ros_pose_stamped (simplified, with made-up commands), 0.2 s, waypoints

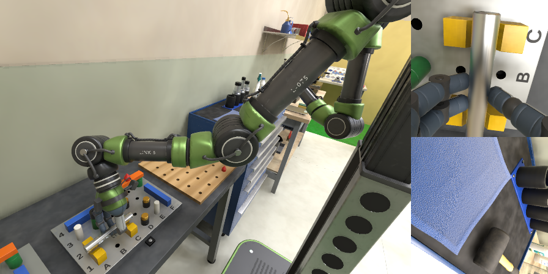R 382 -394 1094, 65 -37 -67, 58 -33 74, 126, tips 0 -75 146, 12 74 147, -12 74 147. L 455 546 926, 6 10 -99, -100 0 -6, 14, tips 0 15 145, 12 -16 146, -12 -16 146. Base. Camera 80 728 1439, 45 -76 -47, -82 -56 11
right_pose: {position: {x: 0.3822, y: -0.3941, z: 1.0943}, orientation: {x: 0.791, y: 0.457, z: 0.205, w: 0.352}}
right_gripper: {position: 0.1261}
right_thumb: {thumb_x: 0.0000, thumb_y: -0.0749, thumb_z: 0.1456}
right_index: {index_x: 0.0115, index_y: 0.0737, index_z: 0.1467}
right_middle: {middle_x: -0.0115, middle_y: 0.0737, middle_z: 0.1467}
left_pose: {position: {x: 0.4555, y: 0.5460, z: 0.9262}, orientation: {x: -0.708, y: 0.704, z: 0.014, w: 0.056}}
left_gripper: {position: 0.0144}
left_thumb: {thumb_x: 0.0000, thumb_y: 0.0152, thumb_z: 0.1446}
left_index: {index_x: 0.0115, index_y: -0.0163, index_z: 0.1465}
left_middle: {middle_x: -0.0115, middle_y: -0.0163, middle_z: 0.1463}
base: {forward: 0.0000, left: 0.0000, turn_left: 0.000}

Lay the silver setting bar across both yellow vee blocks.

right_thumb: {thumb_x: 0.0000, thumb_y: -0.0748, thumb_z: 0.1456}
right_index: {index_x: 0.0115, index_y: 0.0736, index_z: 0.1468}
right_middle: {middle_x: -0.0115, middle_y: 0.0736, middle_z: 0.1468}
left_pose: {position: {x: 0.4558, y: 0.5456, z: 0.9141}, orientation: {x: -0.708, y: 0.704, z: 0.014, w: 0.056}}
left_gripper: {position: 0.0000}
left_thumb: {thumb_x: 0.0000, thumb_y: 0.0026, thumb_z: 0.1395}
left_index: {index_x: 0.0115, index_y: -0.0040, index_z: 0.1421}
left_middle: {middle_x: -0.0115, middle_y: -0.0046, middle_z: 0.1418}
base: {forward: 0.0002, left: 0.0000, turn_left: 0.000}
